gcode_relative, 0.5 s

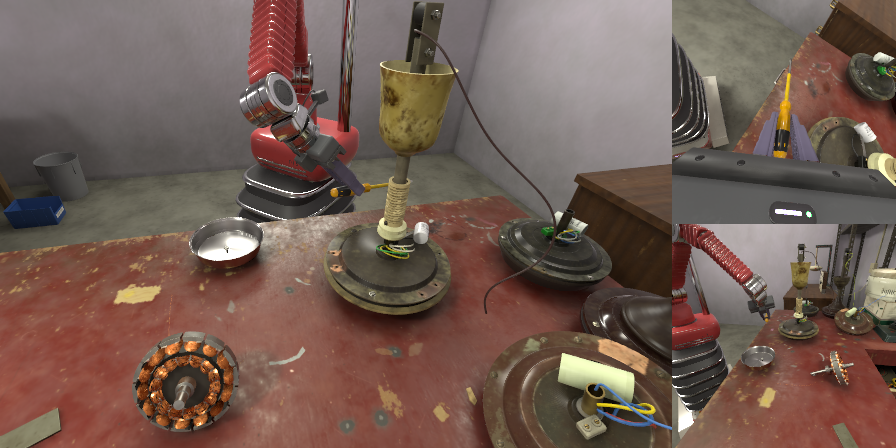R 402 433 107, -52 41 -74, 43 88 19, 23. Camera 1030 728 479, -73 -39 -57, -50 87 4

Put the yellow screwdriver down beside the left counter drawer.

G91 G1 X13.9 Y3.4 Z-52.3 A-6.9 B7.4 C-12.8 S0.5
